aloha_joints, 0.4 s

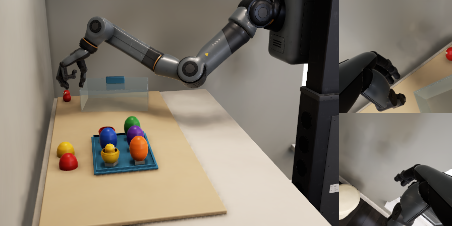R joints 4 0 -18 144 -11 -111 12, 428 -183 991, 0 0 -100, 100 0 0, 96, tips 17 -13 122, 29 106 123, 6 107 125, -18 107 121. L joints -6 45 52 83 12 -84 34, 245 824 947, -2 -1 -100, -9 -100 1, 33, tips 16 -22 124, 26 -72 124, 6 -72 125, -13 -40 67. Torso joints 651. Base. Camera -1302 902 1386, 91 -25 -34, -27 -96 -1
[-0.105, 0.787, 0.915, 1.440, 0.205, -1.471, 0.593, 0.34, 0.016, -0.022, 0.124, 0.026, -0.072, 0.124, 0.006, -0.072, 0.125, -0.013, -0.040, 0.067, 0.062, 0.002, -0.315, 2.512, -0.194, -1.944, 0.210, 1.00, 0.017, -0.013, 0.122, 0.029, 0.106, 0.123, 0.006, 0.107, 0.125, -0.018, 0.107, 0.121, 0.651, 0.000, 0.000, 0.000]

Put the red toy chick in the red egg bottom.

[0.110, 0.913, 0.688, 1.161, 0.219, -1.342, 0.625, 0.34, 0.016, -0.022, 0.124, 0.025, -0.072, 0.124, 0.006, -0.072, 0.125, -0.013, -0.040, 0.067, 0.059, 0.002, -0.316, 2.512, -0.195, -1.941, 0.211, 1.00, 0.017, -0.013, 0.122, 0.029, 0.106, 0.124, 0.006, 0.107, 0.125, -0.018, 0.107, 0.121, 0.652, 0.000, 0.000, 0.000]
